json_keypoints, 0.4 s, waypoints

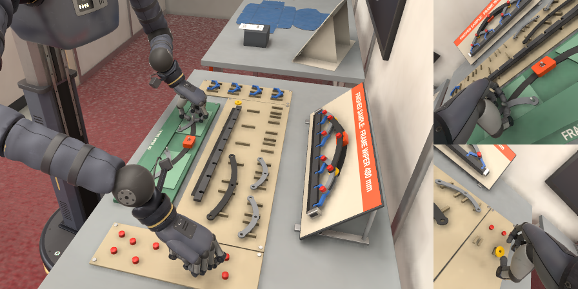R 634 -379 29, 0 0 -100, 98 18 0, 19, tips 17 23 107, 17 70 108, 6 44 74, -10 40 66, -22 39 59. L 361 117 8, -1 1 -100, -98 -19 1, 5, tips 18 -32 107, 19 -59 108, 7 -45 63, -10 -43 56, -22 -42 51. Camera 865 -791 658, -34 74 -58, 90 43 2
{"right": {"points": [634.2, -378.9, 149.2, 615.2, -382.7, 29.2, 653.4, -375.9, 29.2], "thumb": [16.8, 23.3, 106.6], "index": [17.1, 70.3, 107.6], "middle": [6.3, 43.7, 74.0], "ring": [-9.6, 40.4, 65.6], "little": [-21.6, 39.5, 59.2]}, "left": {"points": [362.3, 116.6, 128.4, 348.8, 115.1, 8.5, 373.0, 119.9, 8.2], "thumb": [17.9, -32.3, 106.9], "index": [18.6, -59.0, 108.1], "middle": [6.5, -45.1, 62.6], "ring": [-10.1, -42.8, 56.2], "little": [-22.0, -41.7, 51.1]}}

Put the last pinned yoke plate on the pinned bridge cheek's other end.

{"right": {"points": [634.3, -378.5, 149.3, 615.2, -382.4, 29.3, 653.4, -375.5, 29.3], "thumb": [17.2, 22.9, 106.4], "index": [17.1, 70.4, 107.6], "middle": [6.3, 43.1, 73.4], "ring": [-9.6, 40.4, 65.7], "little": [-21.9, 39.7, 59.3]}, "left": {"points": [362.3, 116.5, 137.2, 346.0, 114.4, 17.3, 375.8, 120.4, 17.0], "thumb": [17.9, -27.7, 107.5], "index": [18.2, -63.6, 108.3], "middle": [6.5, -45.1, 62.5], "ring": [-10.3, -42.5, 56.3], "little": [-21.7, -41.7, 51.0]}}
